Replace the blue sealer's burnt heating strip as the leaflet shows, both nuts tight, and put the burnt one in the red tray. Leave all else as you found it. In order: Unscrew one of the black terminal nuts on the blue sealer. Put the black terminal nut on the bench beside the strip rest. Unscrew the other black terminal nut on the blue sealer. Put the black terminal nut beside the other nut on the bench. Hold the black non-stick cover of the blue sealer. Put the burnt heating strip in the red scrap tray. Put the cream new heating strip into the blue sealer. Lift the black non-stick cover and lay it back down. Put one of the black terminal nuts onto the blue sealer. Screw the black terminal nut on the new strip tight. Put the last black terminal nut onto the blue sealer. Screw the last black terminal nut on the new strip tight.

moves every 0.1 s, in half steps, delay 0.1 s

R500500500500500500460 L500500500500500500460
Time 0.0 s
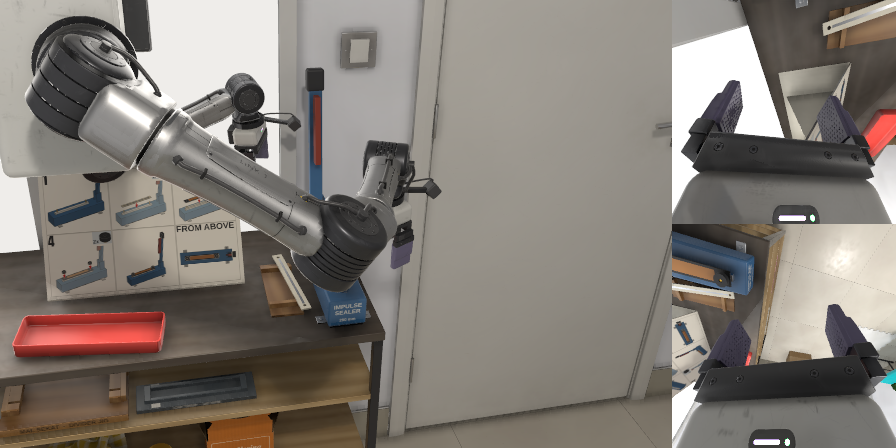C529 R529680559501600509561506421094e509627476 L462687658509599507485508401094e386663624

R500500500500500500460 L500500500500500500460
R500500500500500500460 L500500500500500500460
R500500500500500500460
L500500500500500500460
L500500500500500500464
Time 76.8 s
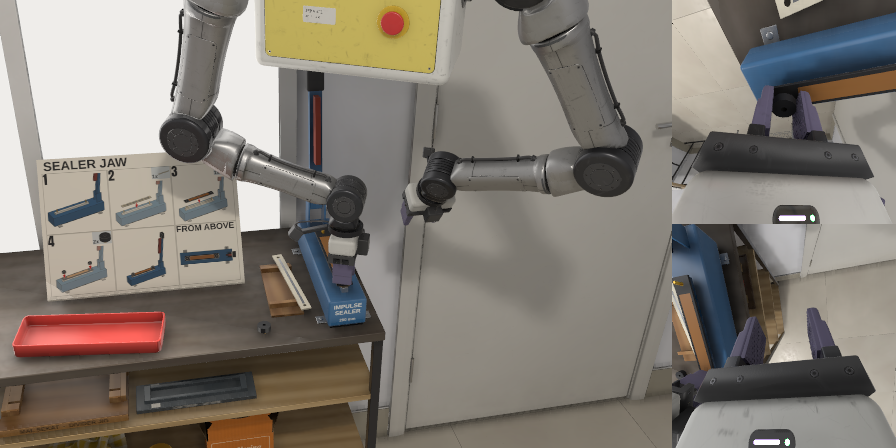C529 R554699628485581557597500525053e625632560 L514716591499600500506500600027e438641600

L503500500501380498500e497504418
L503500500500382500500
L503500500500382500500
L503500500500380500500
L503500500500380500500e523496411
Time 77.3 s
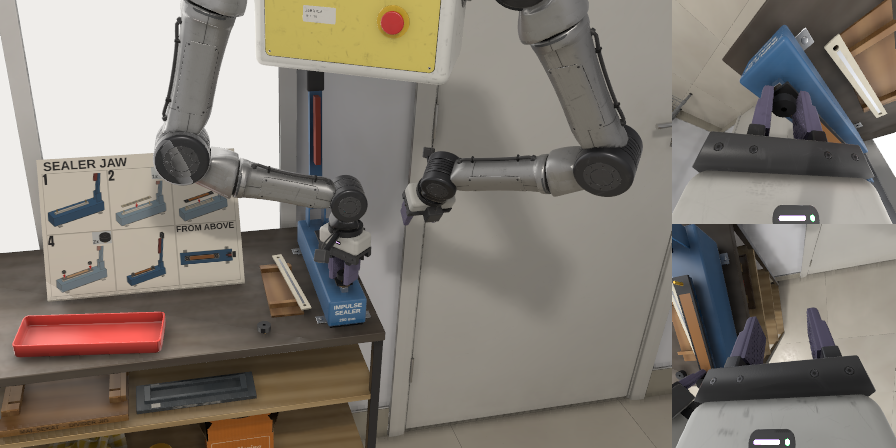C529 R554699628485581557597500525053e625631560 L513716591500600500415500552027e438642578

L503500500500382500500
L503500500500382500500
L503500500500384500500e547484417
L503500500500418500500
L503500500500464500500
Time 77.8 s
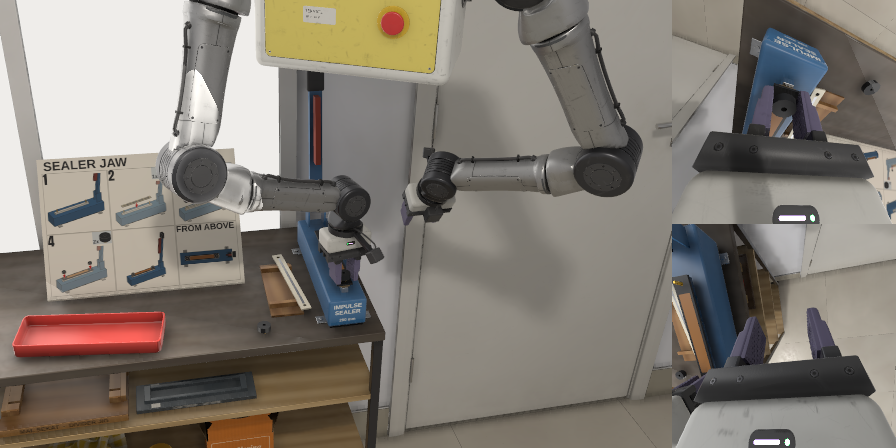C529 R554699628485581557597500525053e625632560 L513716591500600500413500450027e447640555

hold
hold
L503500500500502500510
L503500500500502500509
hold
hold
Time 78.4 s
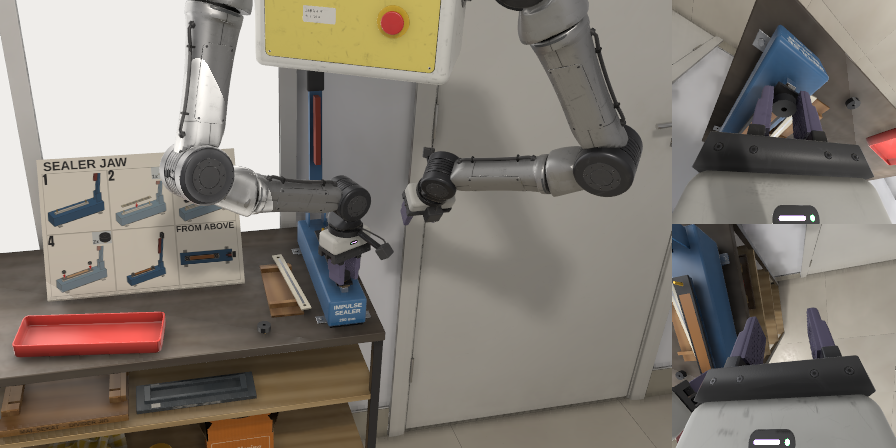C529 R554699628485581557597500525053e625632560 L514716591500600500422500437030e449639552

L500500500500518500500
L500500500500562500500
L499500502500600500500e457514576
L497500503500616500500
L497500500500620500500
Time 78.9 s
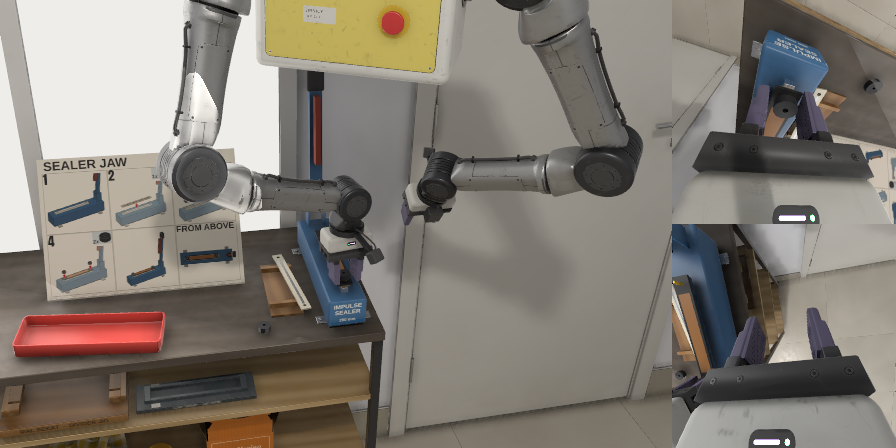C529 R554699628485581557597500525053e625631560 L514716591500600500404500472036e444640560

L498500499500620500500e471508593
L500500500500620500500
L500500503500620500500
L500500500497620500500
L500502500497618500500e498496591
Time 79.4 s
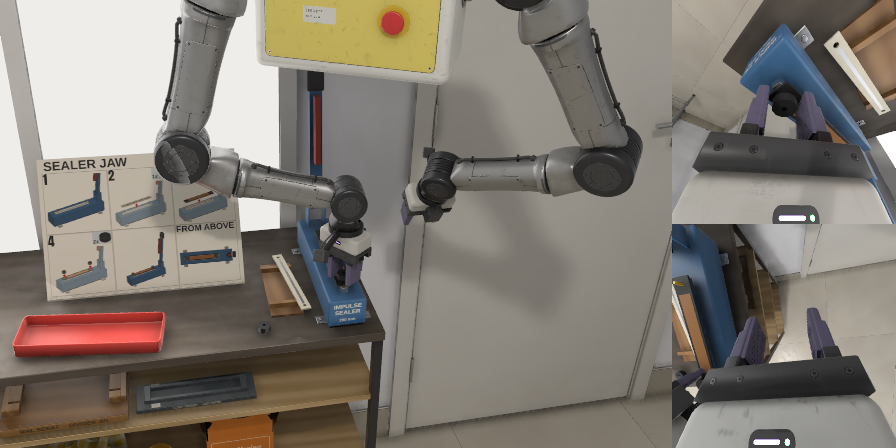C529 R554699628485581557597500525053e625632560 L514716591500600501430499572036e437642583

L500500500500618500500
L500500500500620500500
L501500498500620500500
L502500501499618502500
L499500502499618502500e528482582
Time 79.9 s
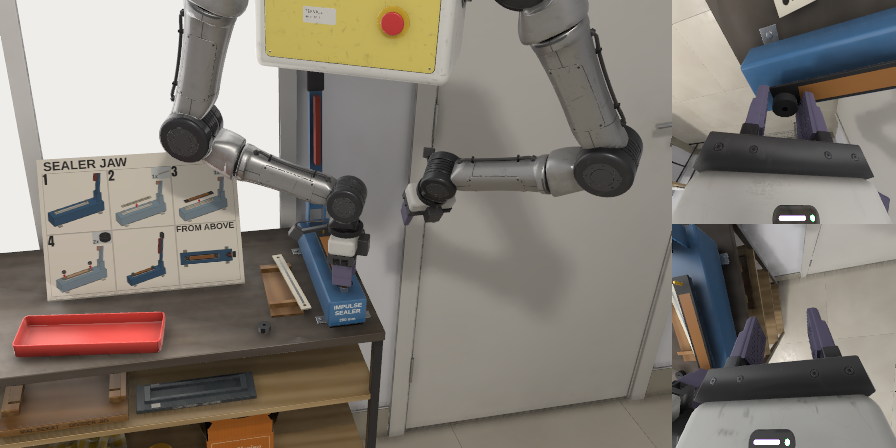C529 R554699628486581557597500525053e625632560 L514716591500600501530499595036e439640604

L500500500498620499500
L500500500498620499500
L501500498500618500500
L502500501500618500500
L502500501499620502500
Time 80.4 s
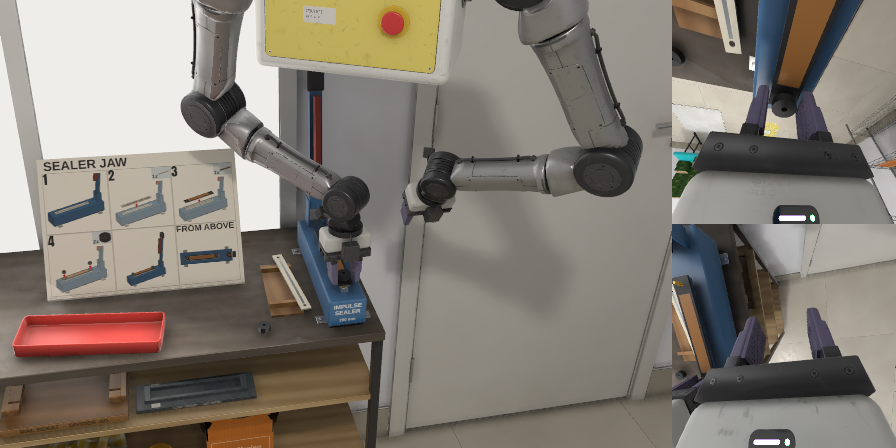C529 R554699628485581557597500525053e625632560 L514716591500600500598500519036e447635624

L499498502499602502500
L500498500500556500500
L498500499500518500500
hold
hold
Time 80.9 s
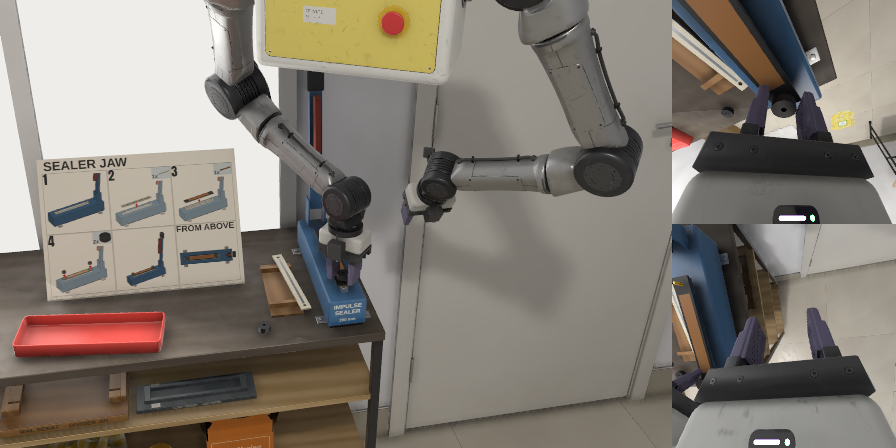C529 R554699628485581557597500525053e625632560 L514716591500600500588500452036e456631634

L502500501500498500480
hold
hold
hold
hold
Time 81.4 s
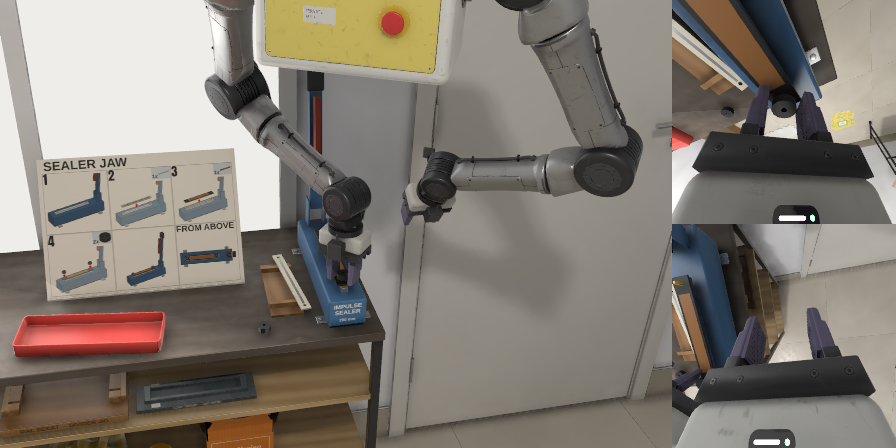C529 R554699628485581557597500525053e625632560 L514716591500600500588500453036e456631634

hold
hold
hold
L500500500500482500500
L501500498500438500500e472512475
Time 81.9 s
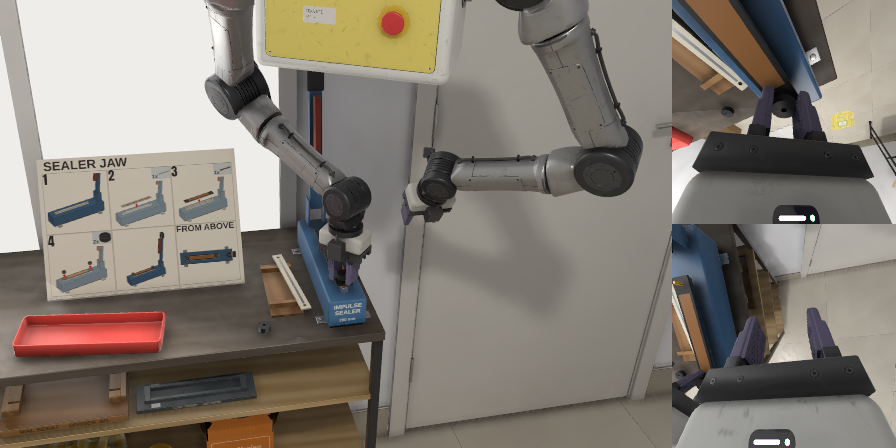C529 R554699628485581557597500525053e625632560 L514716591500600500588500453026e457631634

L501500498500400500500
L501500498500384500500
L501500498500380500500
L501500498498380499500
L501500498500380500500
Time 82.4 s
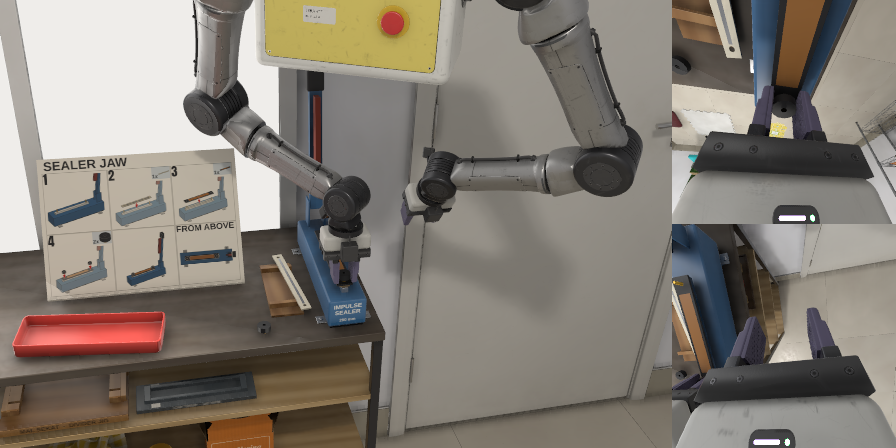C529 R554699628485581557597500525053e625632560 L514716591500600500595500532026e446636622

L503500500500380500500
L503500500500378500500e475516426
L503500500500378500500
L503500500501380498500
L503500500501380498500
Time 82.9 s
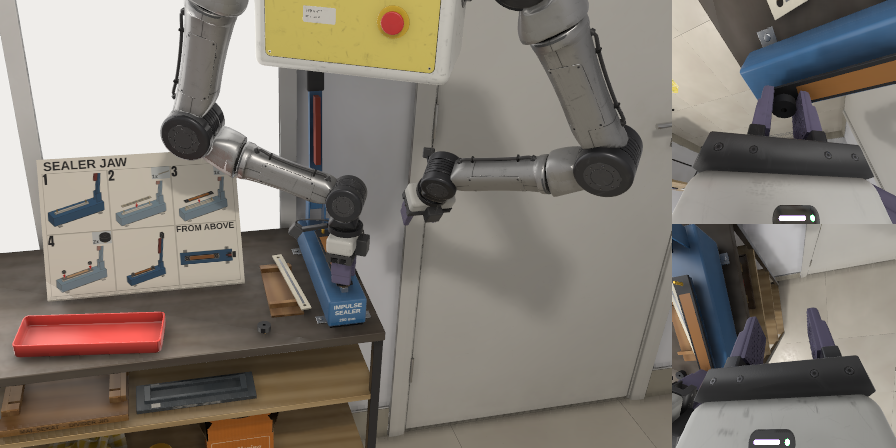C529 R554699628485581557597500525053e625632560 L513716591500600500516501599026e438641602

L503500500500380500500
L504500501500380500500e503504417
L504500501500380500500
L504500501500382500500
L503500503500382500500
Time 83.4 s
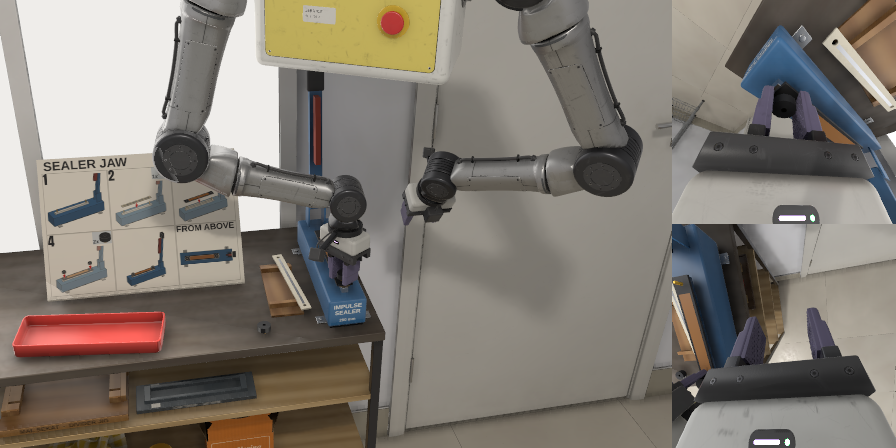C529 R554699628485581557597500525053e625631560 L513716591500600500421500561026e437642580

L503500503500380500500e529494413
L503500503500380500500
L503500503500380500500
L502500501500398500500e544486427
L502500501500442500500
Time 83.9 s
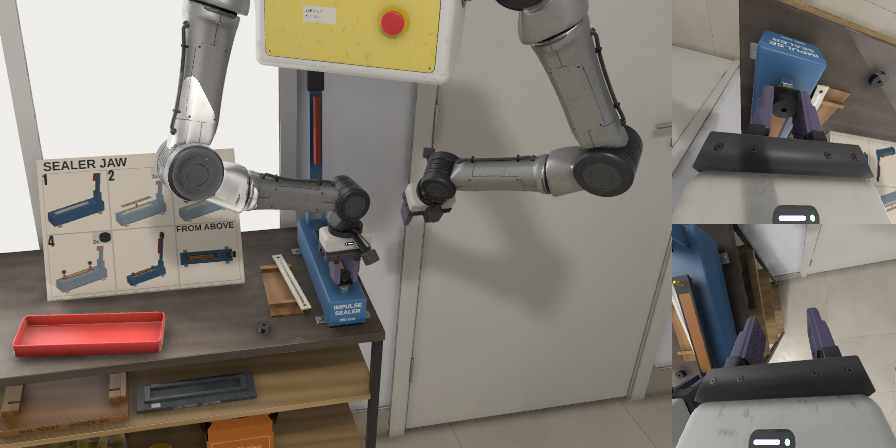C529 R554699628485581557597500525053e625631560 L513716591500600500409500459026e446640557

hold
hold
L502500501500500500510
hold
hold
hold
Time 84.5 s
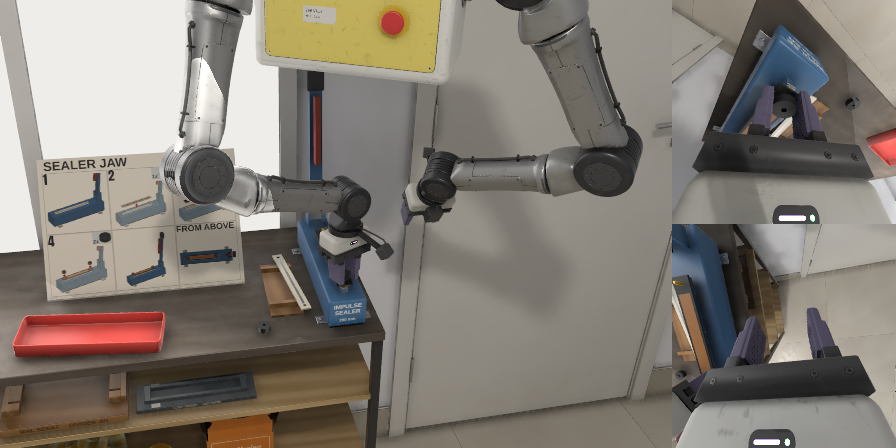C529 R554699628485581557597500525053e625631560 L513716591500600500422500437026e449639552

hold
hold
L500500500500504500500
L500500500500540500500
L500500500500584500500
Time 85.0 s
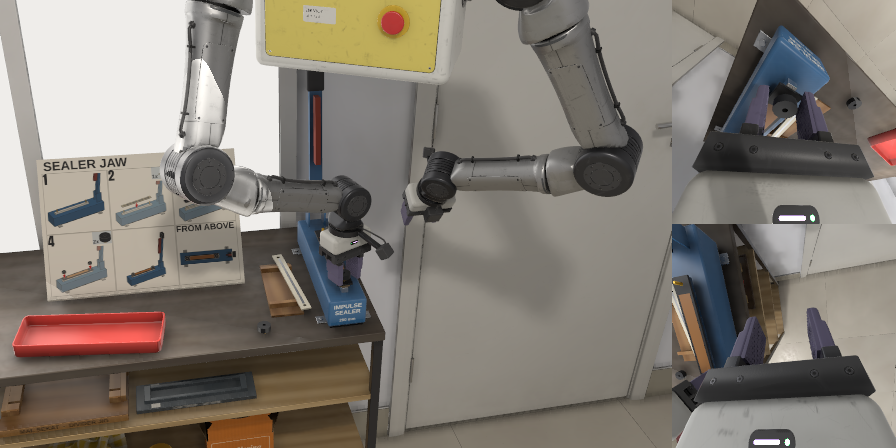C529 R554699628485581557597500525053e625631560 L514716591500600500420500440036e449639552

L499500502500612500500e453516586
L500500500500618500500
L500500500500620500500
L498500499500620500500
L499500502500620500500e482502596
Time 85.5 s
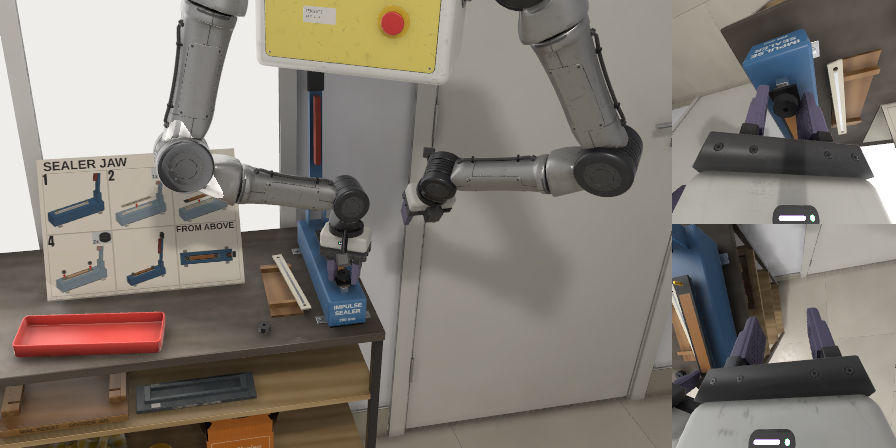C529 R554699628485581557597500525053e625632560 L514716591500600500406500535036e440642571

L500500500499620502500
L502500501499620502500
L500500500498618499500
L500500500498618499500
L499500502500620500500e515488587
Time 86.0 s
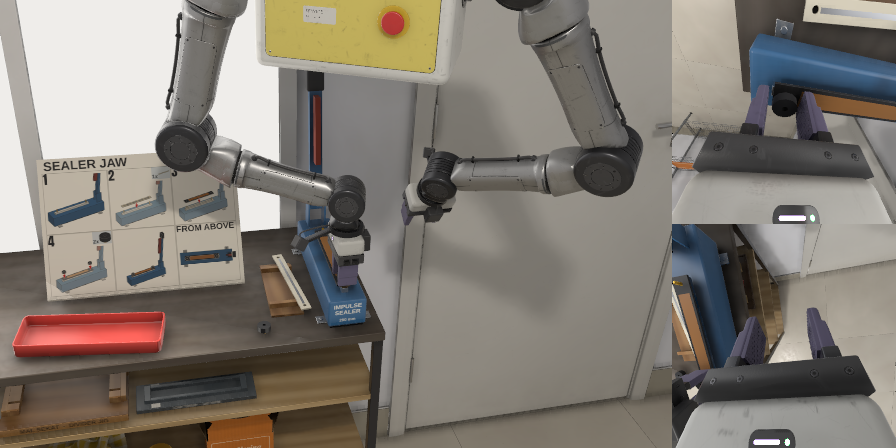C529 R554699628486581557597500525053e625632560 L514716591500600500487500599036e437642594

L502500501500620500500
L500500500500620500500
L501500498499618502500
L501498498499618502500
L502498501500620500500e542478578
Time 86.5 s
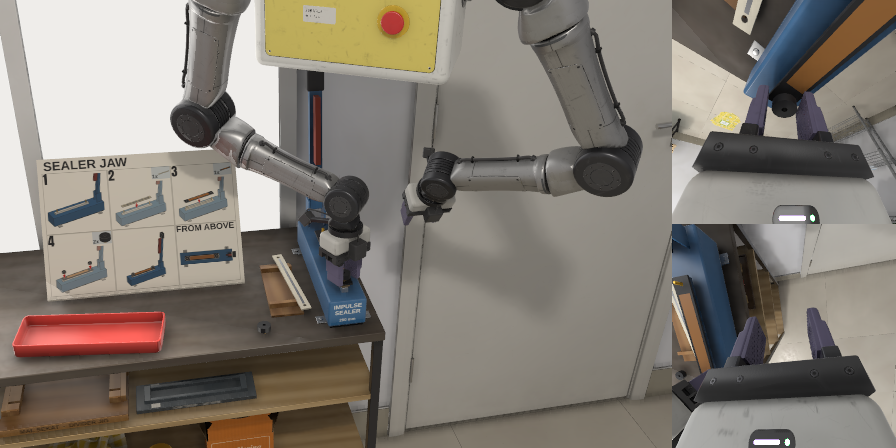C529 R554699628485581557597500525053e624632560 L514716591500600500581500558036e442638615

L499500502500620500500
L499500502500618500500
L501498498499616502500
L500498500499580502500
L502500501499534502500
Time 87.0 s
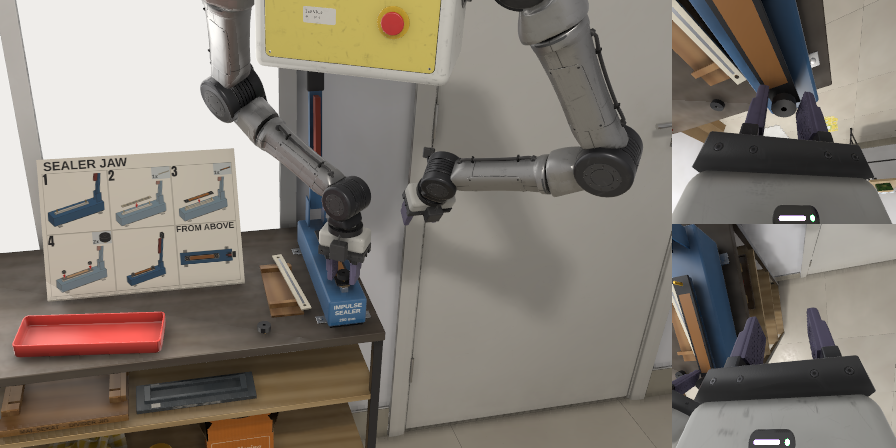C529 R554699628486581557597500525053e625632560 L514716591500600500591500458036e455632633

hold
L500500500
L500500500500500500480
L500500500
hold
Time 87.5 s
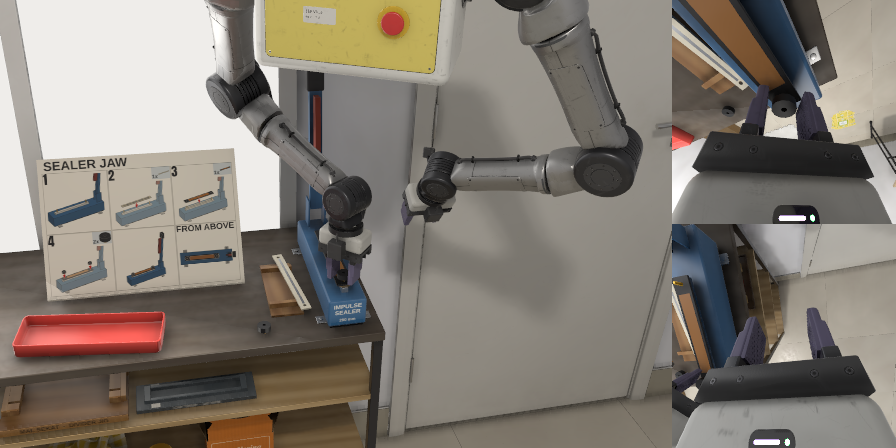C529 R554699628485581557597500525053e625632560 L514716591499600500588501452036e457631635

hold
hold
hold
L500500500498496499500
L500500500500460497500
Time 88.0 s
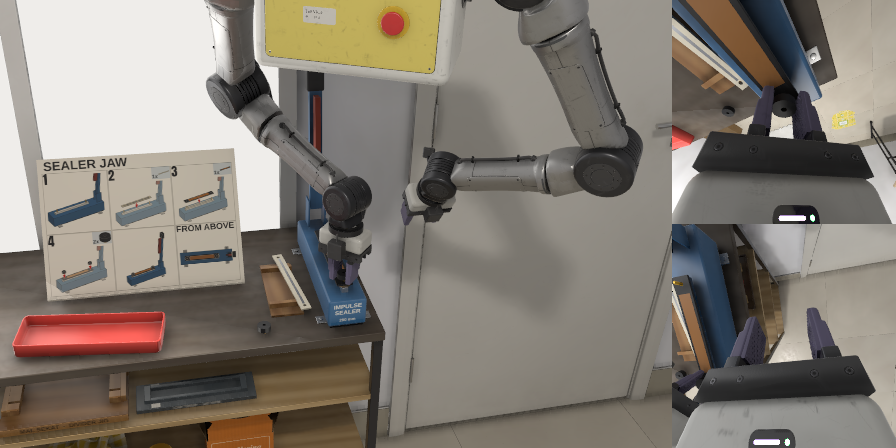C529 R554699628485581557597500525053e625632560 L514716591499600500588501453026e457631635

L502500501501416498500
L502500501500388500500
L502500501498380499500
L502500501500380500500e456522433
L502500501500380500500
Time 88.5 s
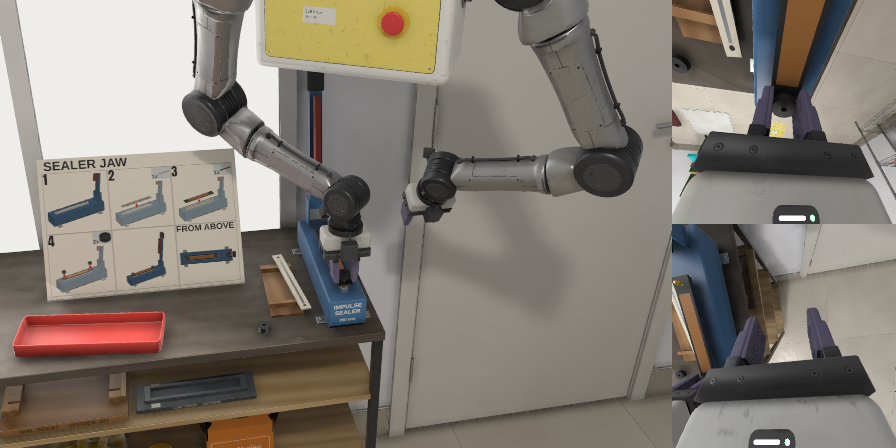C529 R554699628485581557597500525053e625632560 L514716591500600500595500533026e447636623

L502500501501380498500
L502500501500382500500
L502500501500382500500
L502500501500380500500e482512424
L502500501500380500500
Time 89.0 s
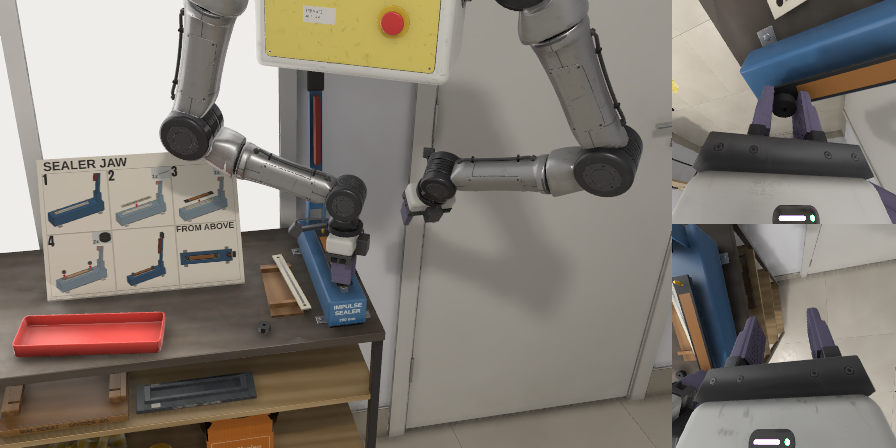C529 R554699628485581557597500525053e625632560 L513716591500600500516500599026e438640604

L502500501500380500500
L503500500500380500500
L503500500500382500500e506502417
L503500500500382500500
L503500500500382500500
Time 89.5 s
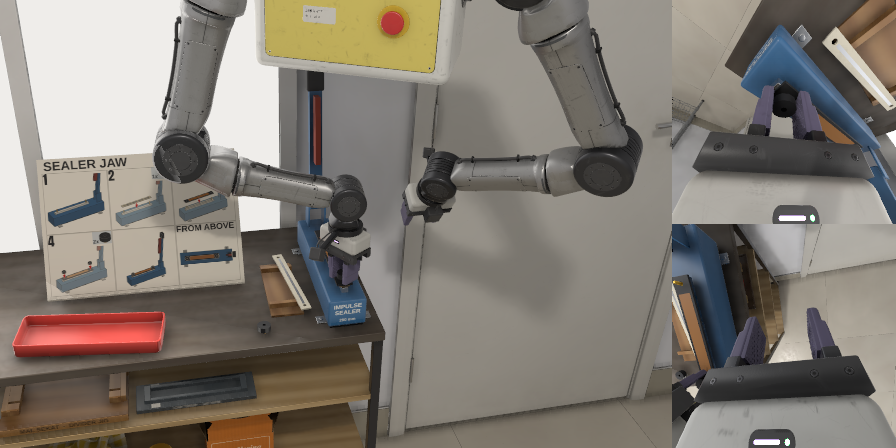C529 R554699628485581557597500525053e625631560 L513716591500600500421500561026e437642582

L503500500500380500500
L503500500500380500500e529492413
L503500500500380500500
L502500501500384500500
L503498500500420500500
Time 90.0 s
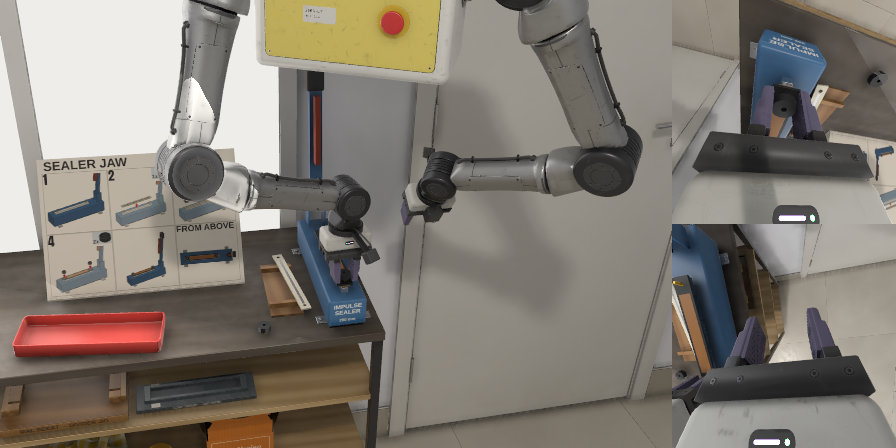C529 R554699628485581557597500525053e625632560 L514716591500600499409500459026e444640559

L500494500501466498500
hold
hold
L503500500
hold
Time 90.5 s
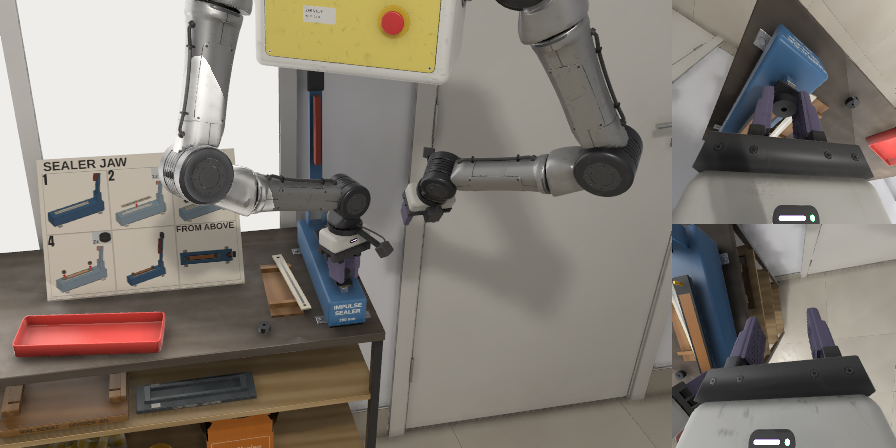C529 R554699628485581557597500525053e625632560 L513715591501600500422500437026e449638551

hold
hold
L500484500
L498470499e490498497
L486464499
L467468496499502502500
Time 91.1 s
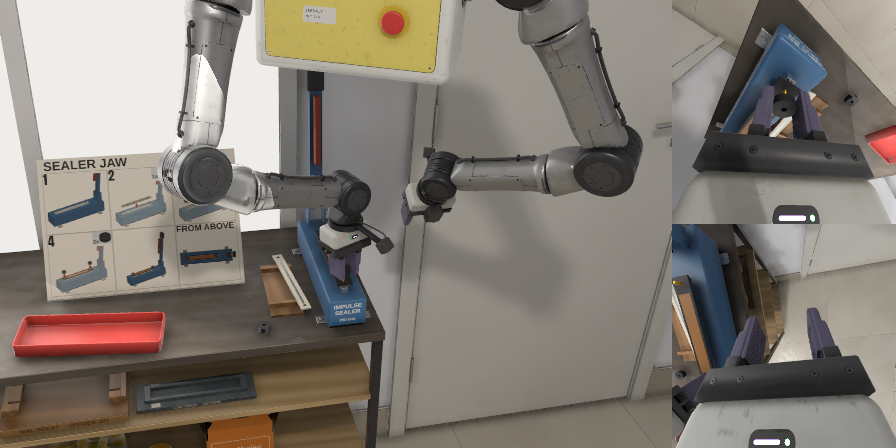C529 R554699628485581557597500525053e625632560 L514712591501600500422501437026e448638550

L434484493499504502500
L409502491502506501500
L391520489500508500500e406468501
L385530486500508500500e404466507
L385538486500508500500e412464511
